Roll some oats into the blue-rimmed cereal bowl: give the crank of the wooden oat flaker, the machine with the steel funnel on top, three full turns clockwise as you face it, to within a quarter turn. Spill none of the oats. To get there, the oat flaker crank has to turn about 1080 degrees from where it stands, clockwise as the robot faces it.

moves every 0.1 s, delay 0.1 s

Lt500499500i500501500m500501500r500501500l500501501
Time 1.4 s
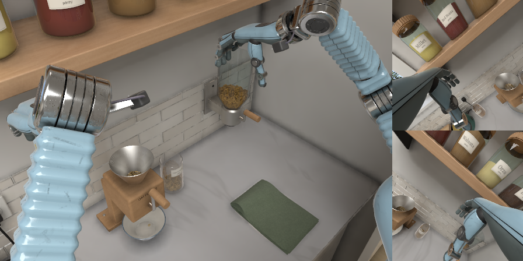C539 R522604434500600500432500574108t516523626i525655627m507655627r489656622l472656603e602610413 L439599360500600500568500426108t516477626i525345627m506345627r489344622l472344603e460603275

L502502500501498498500t500498500r500503500
L505507500501496494500t500494502i500505502m500503501r500505500l500503502
L509512501502494490500t500498500i500502500m500501500
L513517502503492487500t500492502i500506502m500504501r500504500l500502501
L516521503504491485500t500499499i500503499m500504500r500503500l500502501
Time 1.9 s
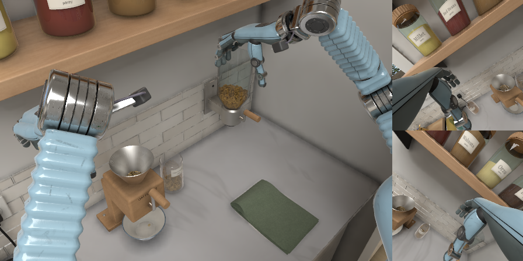C539 R522604435500600500432500574108t516523626i525655627m507655627r489656622l472656603e602610413 L442603360511599503573494432108t516473627i525348628m506347628r489349622l472348605e460604275

L518523503504490484500t500499499i500503499m500504500r500504500l500502501
R501499499 L520525503503490484500t500499501i500502499m500504500r500504500l500504500
L520525503503490485500t500496500i500504499m500504499r500504500l500504500
L519525503503491485500t500493500i500505500m500504500r500504500l500504499
L519526503504491484500i500505500m500504500r500504500l500503500
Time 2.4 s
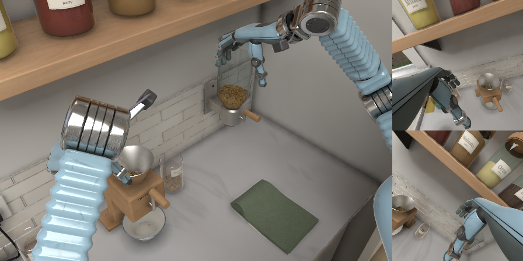C539 R522604434500600500432500574108t516523626i525655627m507655627r489656622l472656603e602610413 L454616363538591515580476445097t516468628i525355627m506354627r489355622l472353606e458611275

R500500500 L519526504504490484500i500505500m500505500r500505500l500504500
L519526504503490485500t500497498i500505500m500505500r500504500l500504500
L520526504503491485500i500505500m500505500r500504500l500504500
L520526504504491485500t500497500i500504500m500505500r500504500l500503500
L519527504504490484500t500495501i500504500m500505500r500505500l500504500
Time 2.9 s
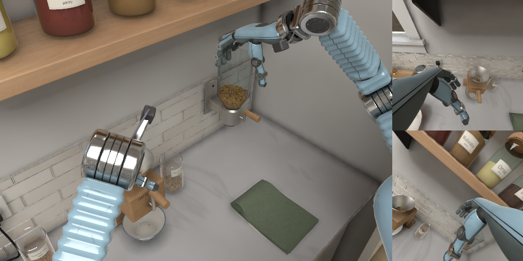C539 R522604435500600500432500574108t516523626i525655627m507655627r489656622l472656603e602610413 L466630366558575531579456458084t516462627i525362627m506361627r489362622l473360607e457621274

L519527504503490484500t500495500i500504500m500505500r500504500l500504500
L519527504503491485500t500496500i500505500m500505500r500504500l500504500e500519493
L520527505504491485500t500496500i500505500m500505500r500504500l500504500
L520527505504490485500t500495500i500505500m500505500r500505500l500504500
L519527506503490485500t500495500i500504500m500505500r500504500l500504499
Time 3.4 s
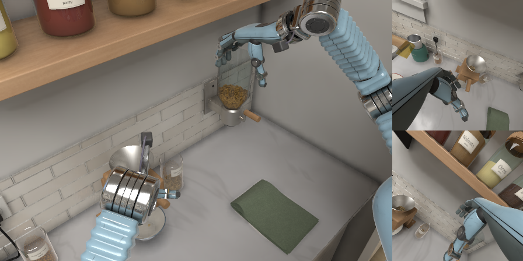C539 R522604435500600500432500574108t516523626i525655627m507655627r489656622l472656603e602611413 L477645370570553548570436468070t516456628i525369627m506369627r489368622l473366607e457632271

L519528507503491485500t500495500i500504500m500505500r500504500l500504499
L519528507504491485500t500495500i500504500m500504500r500504500l500504500
L518528508504490485500t499495500i500504500m500504500r500505500l500504500
L517528508503490485500t499498500i500501500m501500500r500505500l500504500
L517529510503491485500t500493500i500505500m500503500r500504500l500504500
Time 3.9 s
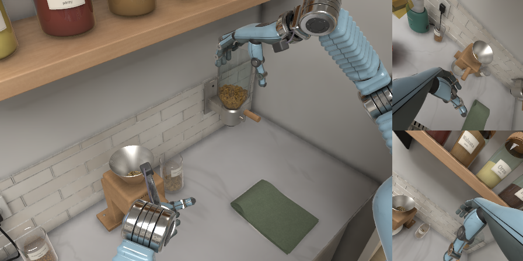C539 R522604434500600500432500574108t516523626i525655627m507655627r489656622l472656603e602610413 L487659375571527564554420474055t516448628i525376627m506376627r489375622l473373606e460647269

L516529512503491485500t500495500i500505500m500505500r500504500l500504500
L513527513503490485500i500505500r500504500l500504500
L510525515504490485500t500496499i500505500m500505500r500504500l500504500
L505521516503491487500i500505500m500505500r500505500l500504500
L500517517502493490500t500496499i500505500m500505500r500504500l500504500
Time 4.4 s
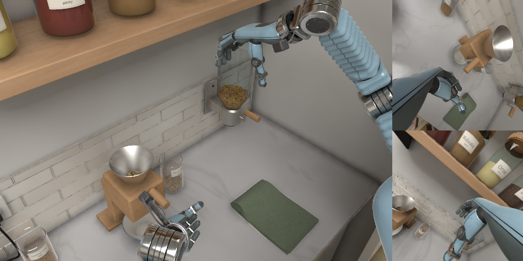C539 R522604434500600500432500574108t516523626i525655627m507655627r489656622l472656603e602610413 L494673383563502578533409476043t516441627i524382627m506381627r489382622l473379606e466664270

L495511517501496494500t500495499i500504500m500505500r500505500l500504500
L492506515t500497500i500502500m500501500r500506500l500506500
L489502515t500491499i500506499m500503499r500506500l500506500
L486500516t500496501i500505500m500505500r500505500l500505500
L484499516t500496501i500505500r500505500l500505500
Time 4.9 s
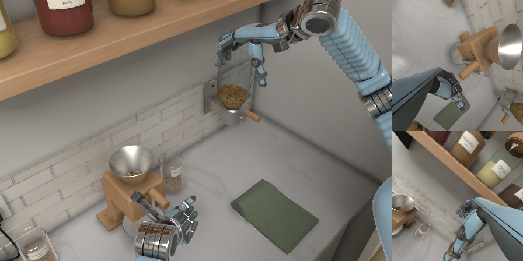C539 R522604434500600500432500574108t516523626i525655627m507655627r489656622l472656603e602610413 L490677392559496581527407476027t516432627i524389627m506387627r489390622l472387606e469669276

L485500516t500495500i500504501m500506501r500505500l500505500
L487500515i500504500m500505500r500505500l500505500
L488500512i500504500m500505500r500505500l500505500
L491499510i500505500m500505499r500504500l500504500
L494499507m500505500
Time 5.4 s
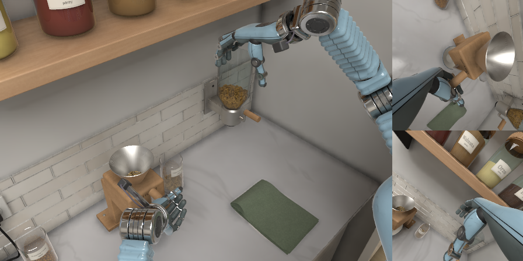C539 R522604435500600500432500574108t516523626i525655627m507655627r489656622l472656603e602610413 L482677401559497581527407477013t517425627i524396627m506395627r489397622l472395606e469667283

L496499504t500496499i500501500m500501500
Lt500492498i500501500m500500499
Lt500497500i500502500m500502500
Lt500498499m500502500
Lt500495498i499505499m500504500
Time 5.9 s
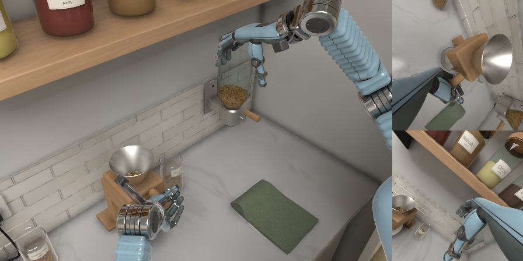C539 R522604435500600500432500574108t516523626i525655627m507655627r489656622l472656603e602610413 L480677402559497581527407477004t517420626i524400627m506399627r489399622l472396606e469666285

Lt501488494i499508497m500504498
L502500502t500503501i500499500m500499500
L508501507t500504501i501499500m500500501
L516503513t500508503i501497501m500498501
L523507520t500502500i500501500m500501500
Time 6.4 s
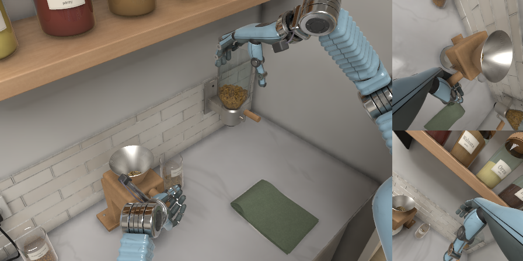C539 R522604434500600500432500574108t516523626i525655627m507655627r489656622l472656603e602610413 L483678404559497581527407477001t517419625i525402626m506401627r489399622l472396606e469666286

L526513524t500498499i499503500m500502499
L527521524t501492497i499506499m500503499e515509520
L524530520t501490496i499507498m500504499r500507500l500507500e516512515
R500500500 L513542511t500494498i500504499m500502500e515517504
L500546500t499506503i501495501m500496501r500499500l500499500e511519492
